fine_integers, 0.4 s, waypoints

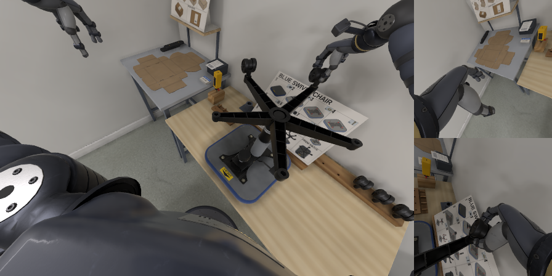R 724 -197 429, 3 -1 -100, 97 24 3, 46, tips 15 15 124, 23 76 125, 6 76 126, -10 42 56, -22 42 51. L 427 528 532, 0 -1 -100, -91 -42 0, 78, tips 15 0 124, 24 -93 126, 6 -93 125, -10 -40 66, -21 -39 59. Base. Head 21 57. Camera 114 25 728, 51 20 -84, 36 -93 0
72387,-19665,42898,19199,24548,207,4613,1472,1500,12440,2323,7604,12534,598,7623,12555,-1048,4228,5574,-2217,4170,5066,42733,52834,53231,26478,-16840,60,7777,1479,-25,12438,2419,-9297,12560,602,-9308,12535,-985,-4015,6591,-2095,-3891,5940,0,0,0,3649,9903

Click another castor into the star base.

72359,-19616,40872,19256,24613,60,3125,2016,6226,10724,2129,5116,11843,543,5017,11623,-1070,4252,5558,-2180,4167,5053,42892,52818,53160,26472,-16835,35,7798,1488,56,12435,2416,-9303,12559,600,-9326,12536,-991,-4005,6584,-2062,-3896,5951,-1,-1,3,3621,9894
